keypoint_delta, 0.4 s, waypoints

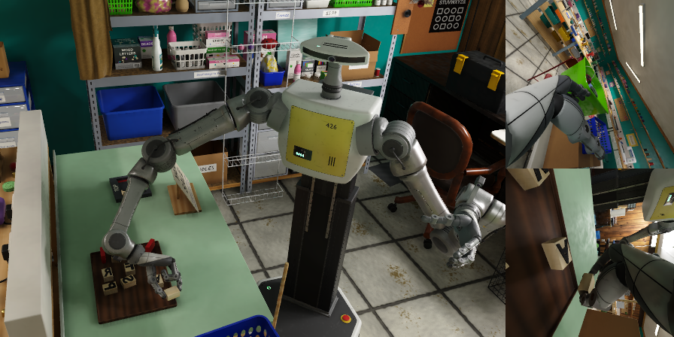R -193 1153 1086, 43 71 -57, 82 -4 57, 22, tips 14 24 134, 16 77 135, 7 47 72, -11 44 64. L 495 731 896, -92 -12 -37, -33 -24 91, 104, tips 9 10 133, 25 -112 135, 6 -113 135, -11 -113 131. Base. Camera 1199, 3 53 85, 100 -6 0

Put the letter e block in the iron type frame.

R497437527479529531456533512t501514497i502487497m500501496r500501497 L500500500 B500500500
